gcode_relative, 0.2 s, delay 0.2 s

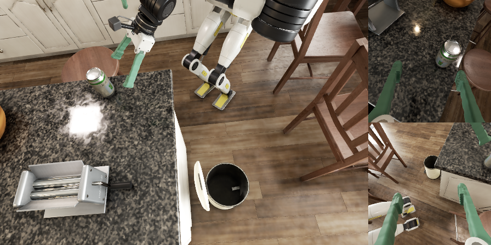R 407 -86 1088, 19 65 -73, 96 -26 1, 124. L 676 87 1049, 63 -30 -72, -41 -91 3, 122. Camera 846 586 1566, -26 -36 -90, -65 75 -11

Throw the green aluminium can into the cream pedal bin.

T1 G91 G1 X0.0 Y0.1 Z0.0
T2 G91 G1 X-1.0 Y-16.2 Z0.6 A0.1 B-0.1 C-0.3 S121.7
